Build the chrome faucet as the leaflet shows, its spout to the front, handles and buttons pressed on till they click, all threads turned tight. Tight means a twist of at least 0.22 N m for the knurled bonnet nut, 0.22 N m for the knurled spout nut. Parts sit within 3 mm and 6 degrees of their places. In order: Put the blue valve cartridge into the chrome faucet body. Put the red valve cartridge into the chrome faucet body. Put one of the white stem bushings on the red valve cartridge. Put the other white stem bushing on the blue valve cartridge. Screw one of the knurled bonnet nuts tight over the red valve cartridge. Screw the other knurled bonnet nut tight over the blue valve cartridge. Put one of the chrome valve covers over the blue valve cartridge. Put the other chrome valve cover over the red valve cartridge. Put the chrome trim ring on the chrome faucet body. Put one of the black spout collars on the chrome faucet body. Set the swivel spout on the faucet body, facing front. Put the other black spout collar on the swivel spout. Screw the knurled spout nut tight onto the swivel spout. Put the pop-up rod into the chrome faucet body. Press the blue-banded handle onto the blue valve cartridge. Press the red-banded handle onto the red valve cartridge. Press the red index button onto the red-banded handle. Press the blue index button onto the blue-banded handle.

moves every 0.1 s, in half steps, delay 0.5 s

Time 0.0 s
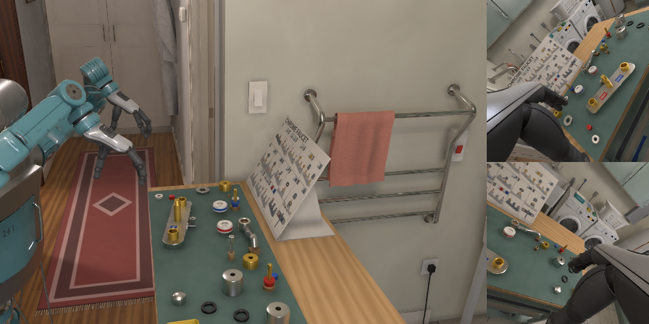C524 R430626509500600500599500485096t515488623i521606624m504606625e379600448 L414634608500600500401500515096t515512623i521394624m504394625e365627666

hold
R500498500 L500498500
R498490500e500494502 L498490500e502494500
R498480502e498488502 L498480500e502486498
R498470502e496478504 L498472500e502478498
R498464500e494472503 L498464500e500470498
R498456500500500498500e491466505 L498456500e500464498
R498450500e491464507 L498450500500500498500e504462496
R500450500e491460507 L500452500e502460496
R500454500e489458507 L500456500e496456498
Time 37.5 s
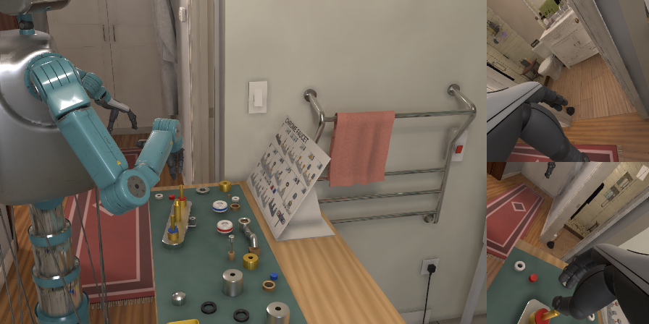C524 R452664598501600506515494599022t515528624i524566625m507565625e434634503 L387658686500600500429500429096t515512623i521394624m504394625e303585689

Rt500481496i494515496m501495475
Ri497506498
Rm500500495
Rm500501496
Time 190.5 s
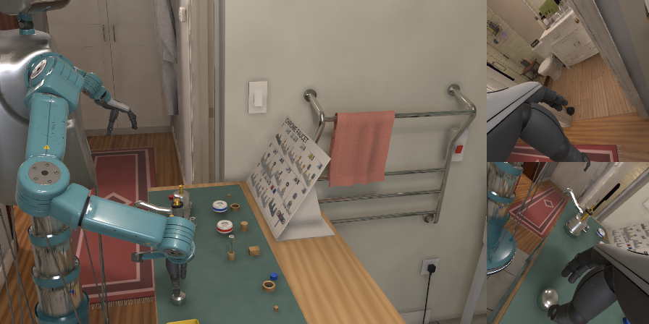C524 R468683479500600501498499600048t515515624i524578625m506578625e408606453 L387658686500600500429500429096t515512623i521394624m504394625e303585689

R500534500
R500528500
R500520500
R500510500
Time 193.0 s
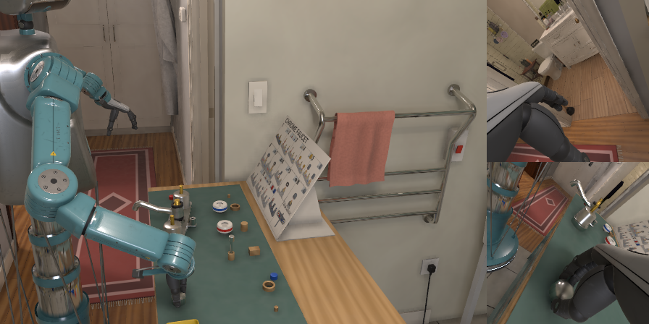C524 R468692480500600500498500600028t515524624i524567625m506568625e410611456 L387658686500600500429500429096t515512623i521394624m504394625e303585689

R490460598
R490462598
R491462600500502500500e527490499
R491464600e536490503
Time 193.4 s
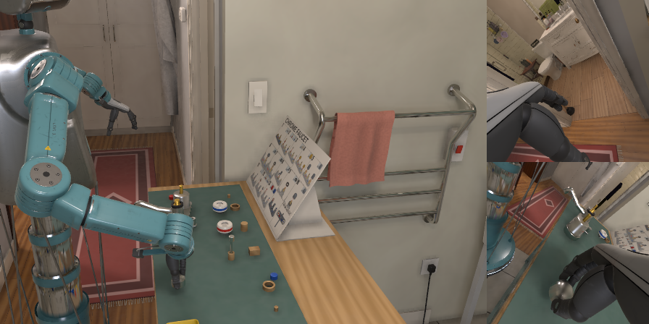C524 R467683492500600500498500600028t515524624i524567625m506568625e408606453 L387658686500600500429500429096t515512623i521394624m504394625e304585689

R489466600e543494507
R491466600
R491468600
R491470600502502499500
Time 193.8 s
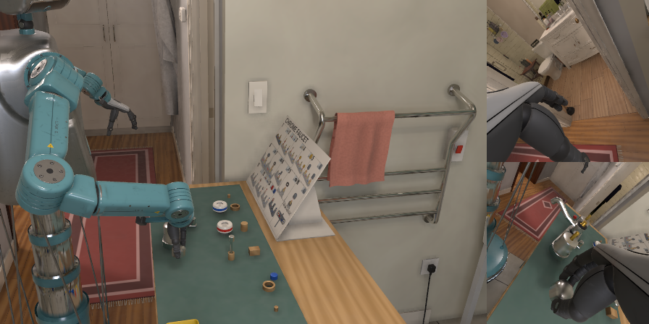C524 R465675512500600499499501600028t515524624i524567625m506568625e411604453 L387658686500600500429500429096t515512623i521394624m504394625e304585689

R489476602e545538544
R490484604
R490488606
R490488604502502501500
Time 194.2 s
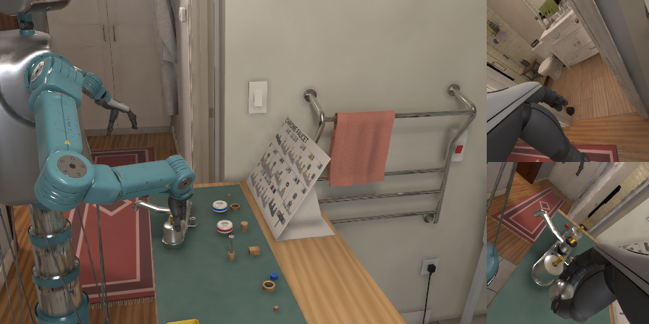C524 R462668533500600499499501600028t515524624i524567625m506568625e422604456 L387658686500600500429500429096t515512623i521394624m504394625e303585689

R491488593
R494492572
R496494547
hold
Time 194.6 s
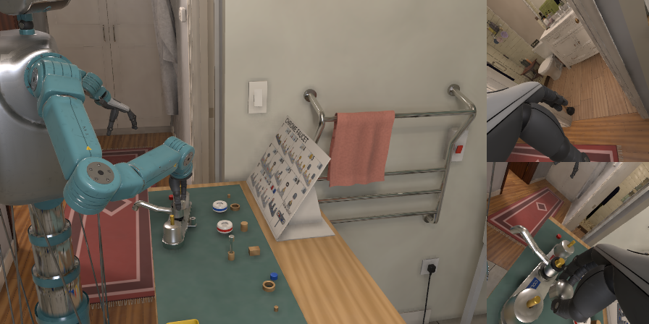C524 R460664554500600499500501600028t515524624i524567625m506568625e431614467 L387658686500600500429500429096t515512623i521394624m504394625e304585689

hold
hold
hold
R490510492
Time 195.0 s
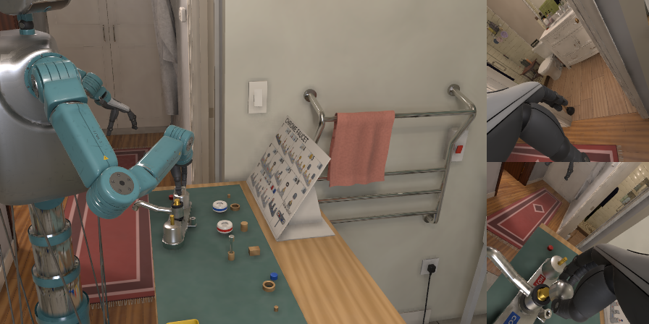C524 R459662570500600500501500600028t515524624i524567625m506568625e435623480 L387658686500600500429500429096t515512623i521394624m504394625e304585689

R482520486
R484522488t502515496
R495518495
R500518500
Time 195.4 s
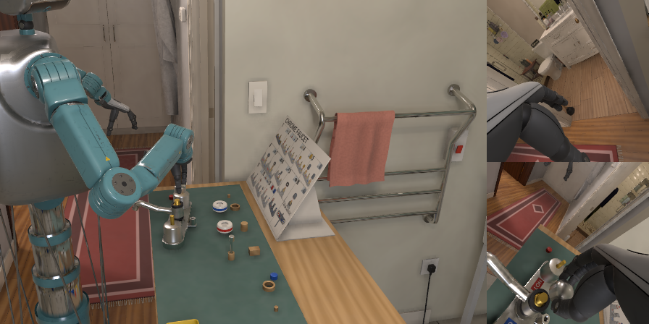C524 R459662570500600500501500600028t515524624i524567625m506568625e435623481 L387658686500600500429500429096t515512623i521394624m504394625e303585689

R500518500
R500516500
R500514500
R500510500
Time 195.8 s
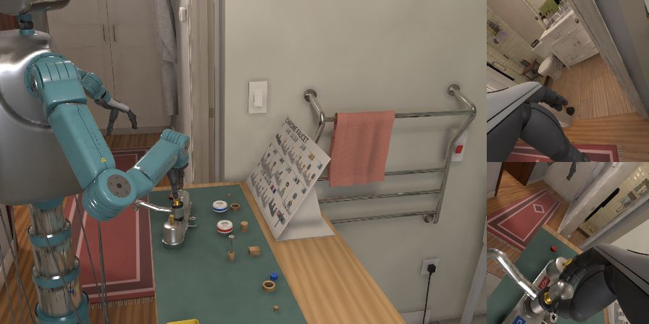C524 R456666568500600500501500600028t515524624i524567625m506568625e432624478 L387658686500600500429500429096t515512623i521394624m504394625e303585689

hold
hold
R500500500500530500500e471518501
R500500500498558501500
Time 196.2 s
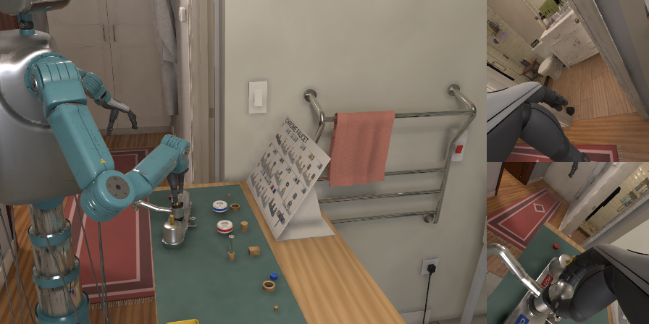C524 R456670568500600500501500600028t516525624i524567625m506568625e431624478 L387658686500600500429500429096t515512623i521394624m504394625e303585689

R499500498500572500500
R499500498499568498500
R499500498499544498500
R500500500500518500500
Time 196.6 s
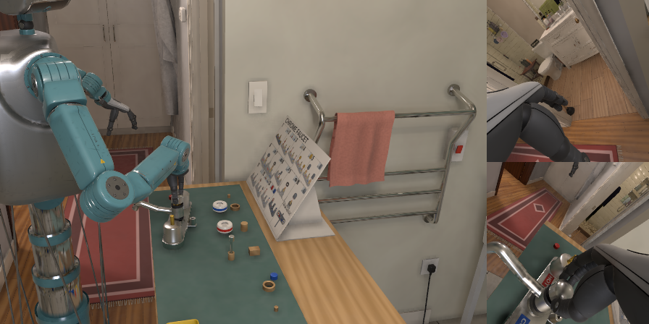C524 R456671569500600500508500600028t516524624i524567625m506568625e429626478 L387658686500600500429500429096t515512623i521394624m504394625e303585689

hold
hold
hold
Rt501507499i499496500m500496499
